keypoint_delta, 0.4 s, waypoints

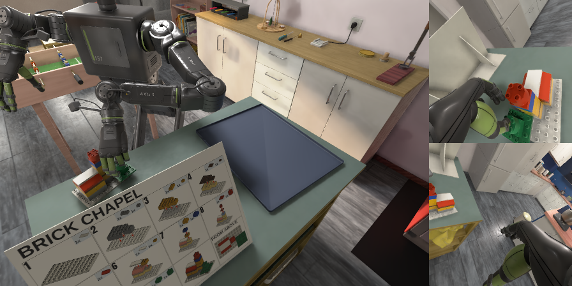R -595 400 629, 0 100 0, -22 0 -98, 96, tips 15 -12 123, 21 106 124, 4 106 125, -13 107 122, -28 104 102. L -302 541 468, -1 100 -3, -13 3 99, 35, tips 14 -22 124, 23 -72 125, 6 -72 125, -10 -40 66, -22 -39 60. Base. Camera 626, 1 69 73, 100 -1 0

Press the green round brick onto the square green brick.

R500501497500499500500499500 L500497500503501503504499494t502502502i500499500m500500500r500500500l500500500 B500500500
